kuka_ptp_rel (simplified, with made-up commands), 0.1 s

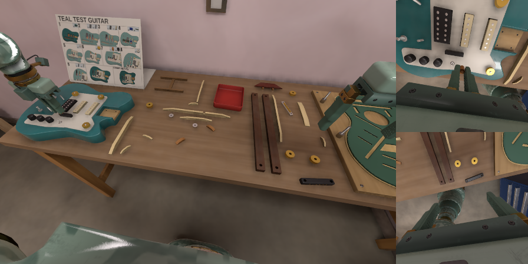R joints 116 61 -88 120 -117 126 -163, 393 -264 1121, 0 0 -100, 0 -100 0, 110. L joints 98 76 -97 73 123 -101 26, 456 581 969, 1 0 -100, -5 -100 0, 11. Torso joints 329. Base. Head 10 52. Camera 143 15 1358, 61 11 -79, 17 -98 0

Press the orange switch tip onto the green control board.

R: PTP_REL {A1 -0.03, A2 -0.14, A3 -0.03, A4 -0.13, A5 -0.02, A6 -0.01, A7 0.01}
L: PTP_REL {A1 -0.07, A2 -0.14, A3 -0.01, A4 -0.27, A5 0.03, A6 0.06, A7 -0.16}
L: GRIP(0.2)
SET_base({forward -4.8, left 5.9, turn_left 0.00})
